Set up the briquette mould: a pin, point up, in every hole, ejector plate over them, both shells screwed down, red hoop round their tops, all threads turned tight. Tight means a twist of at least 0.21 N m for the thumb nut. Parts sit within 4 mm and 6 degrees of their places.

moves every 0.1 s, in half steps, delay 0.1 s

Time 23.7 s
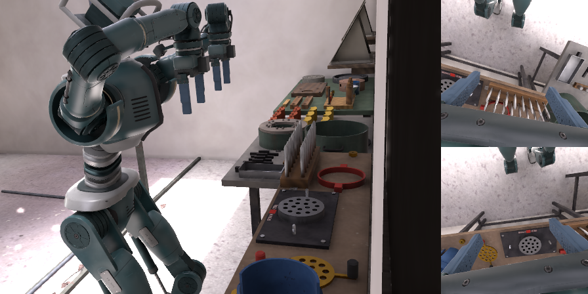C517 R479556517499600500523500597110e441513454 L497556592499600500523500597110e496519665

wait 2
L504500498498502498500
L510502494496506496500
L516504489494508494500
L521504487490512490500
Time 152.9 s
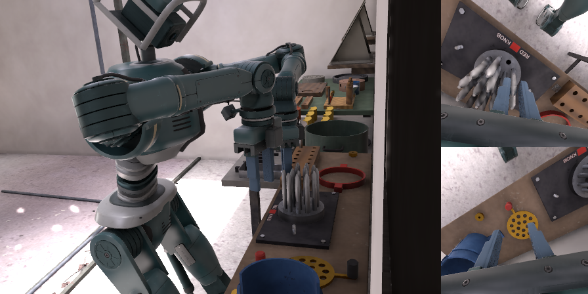C517 R514585456500600500558500581044e456530410 L536602519500600500493500600015e551540591

hold
hold
L500486500
L500470500
L500454500
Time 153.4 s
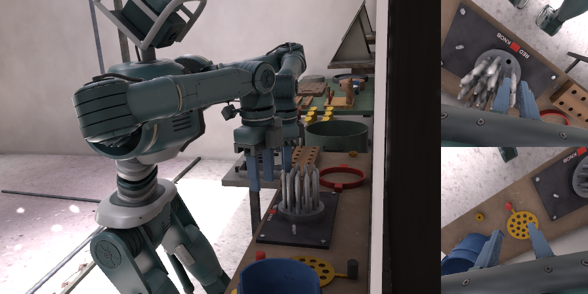C517 R514585456500600500558500581044e456530410 L536600519500600500493500600015e551539591

L502446506502500500511
L510458540502492500500
L519476575500484500500e489484579
L524490595500478502500
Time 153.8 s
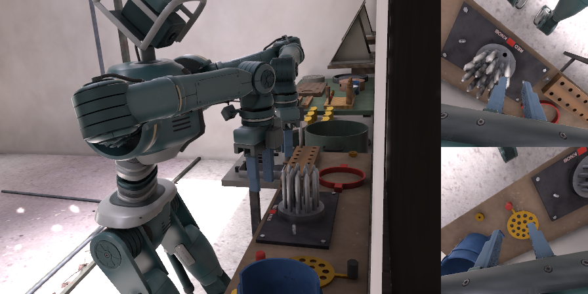C517 R514585456500600500558500581044e456530410 L538590527500600500487500599026e550534601

L524498601500472502500
L526502603500470500500
L526502603502470500500
L524500603502470500500
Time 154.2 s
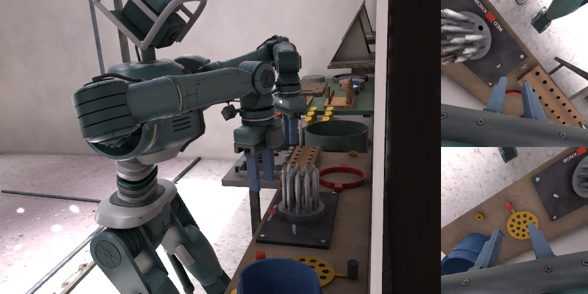C517 R514585456500600500558500581044e456530410 L543590547499600500468500595026e545536619

L524500603502472500500e446512594
L524502605502470500500
L524502601500470500500
L526502603500470500500
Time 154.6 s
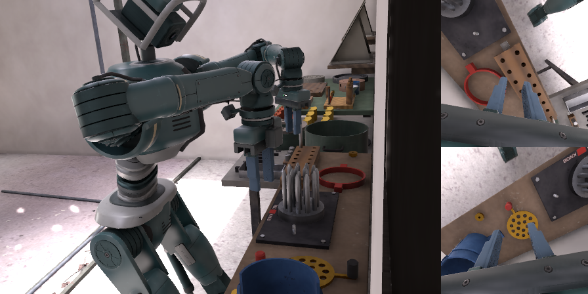C517 R514585456500600500558500581044e456530410 L548591570499600500447500585026e533539640

L526500605502472500500
L526500605502472500500
L524502603502470500500
L524502601502470500500
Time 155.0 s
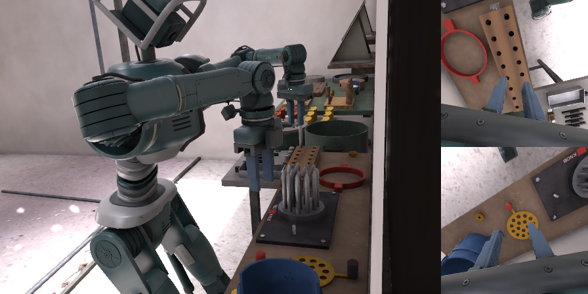C517 R514585456500600500558500581044e456530410 L554591593499600499430500571026e518546655

L526500603502470500500
L524500603502470500500
L524504599502472500500
L522518591502478500500
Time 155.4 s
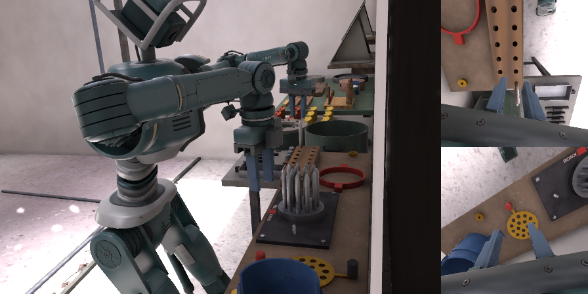C517 R514585456500600500558500581044e456530410 L560591618499600499414499551026e503551663

L517534575502484500500
L510546544502492500500
L505548514500498498500
L500540500
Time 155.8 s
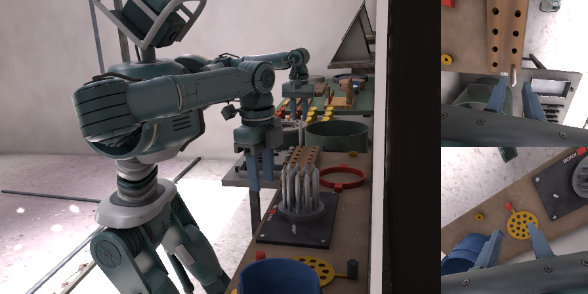C517 R514585456500600500559500581044e456530410 L563600629499600500410499544026e498552665

L498528498
L500514498
hold
hold
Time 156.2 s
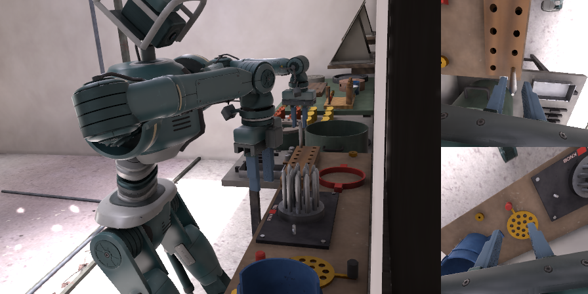C517 R514585456500600500558500581044e456530410 L563604629499600500410500544026e497552665

L500498500500500500474
hold
hold
hold
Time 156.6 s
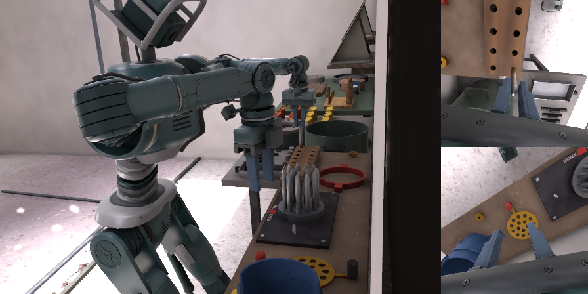C517 R514585456500600500558500581044e456530410 L563604629499600500410500544012e497552665

hold
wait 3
L500486500
L500468500
L500450500
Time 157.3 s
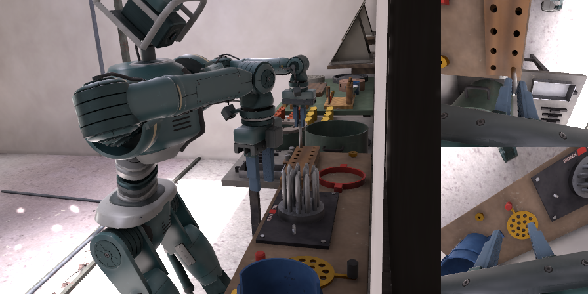C517 R514585456500600500558500581044e456530410 L563602629499600500410500544011e498552665

L500440494
L498448462
L495466426
L492484404
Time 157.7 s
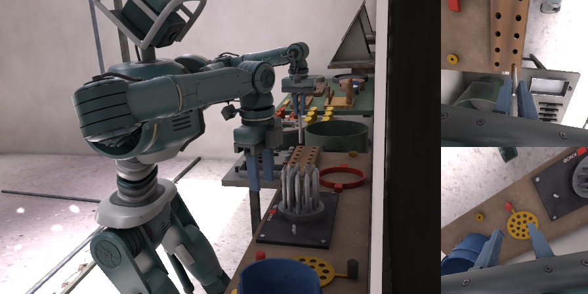C517 R514585456500600500558500581044e456530410 L562592625499600499410500544011e500551664

L490498394
L490504394
L487504392
L487502392e564478457
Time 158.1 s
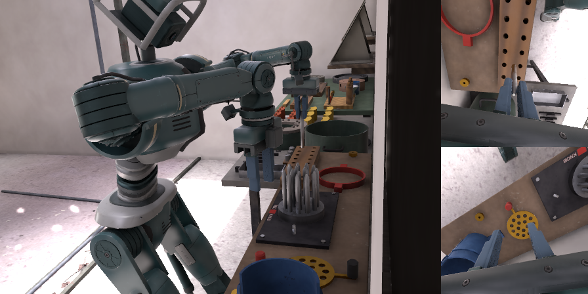C517 R514585456500600500558500581044e456530410 L560590600499600500410499544011e516548657

L485502393
L478502395498500498500
L470504397
L462504400
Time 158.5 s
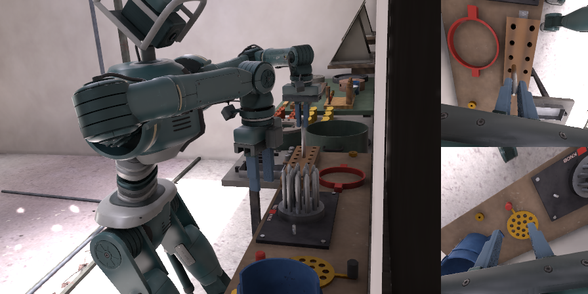C517 R514585456500600500558500581044e456530410 L556591579499600500410499544011e527545648

L456502402
L454502402e553482424
L452502402e550482414
L454502406498500500500e542482414
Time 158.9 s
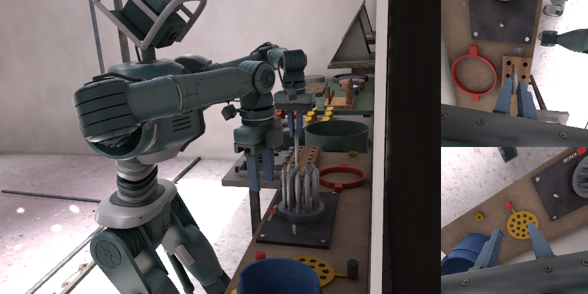C517 R514585456500600500558500581044e456530410 L546592555500600501410499544011e543540627

L454504404
L452504404
L454502404
L462506404
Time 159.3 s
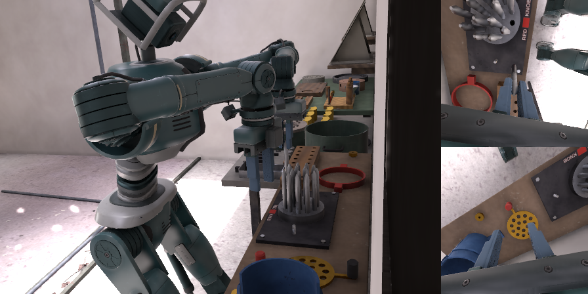C517 R514585456500600500558500581044e456530410 L536592536500600500410499544011e549538610

L474510409
L487512430
L498510456498500500500
L501504480
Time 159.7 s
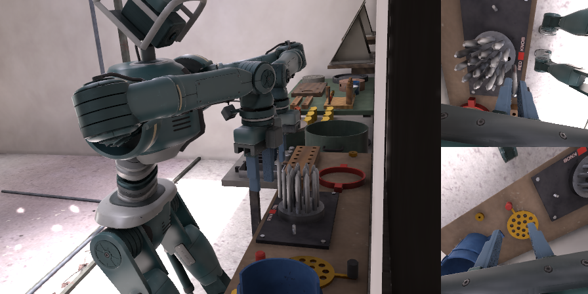C517 R514585456500600500558500581044e456530410 L530595516499600500410499544011e551539587

hold
hold
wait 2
L502500500
L508500498
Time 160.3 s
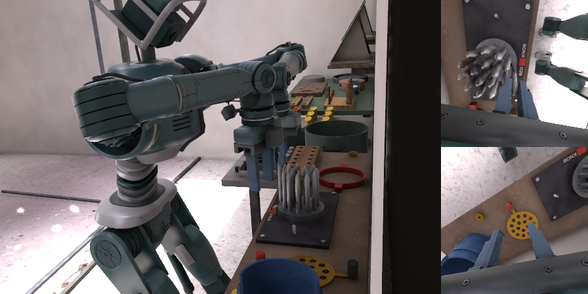C517 R514585456500600500558500581044e456530410 L530595514499600500410500544011e551539587

L512500497
L512500497
L508500498
L504502498
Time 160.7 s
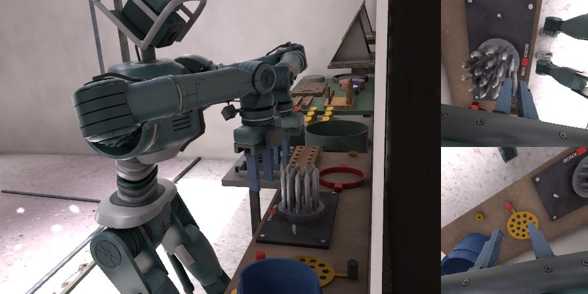C517 R514585456500600500558500581044e456530410 L532595514499600500410500544011e551539587

L500506500
L500510500
L500510500
L500510500
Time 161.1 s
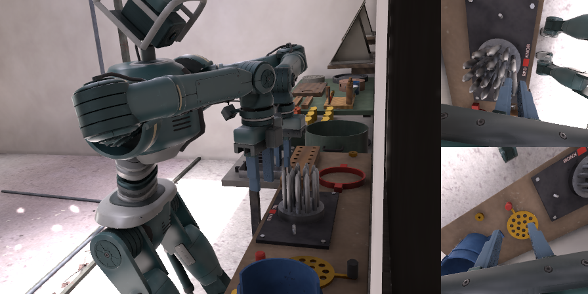C517 R514585456500600500559500581044e456530410 L533597514499600500410499544011e551540586

L498510500
L498510500
L500510500
L500510500
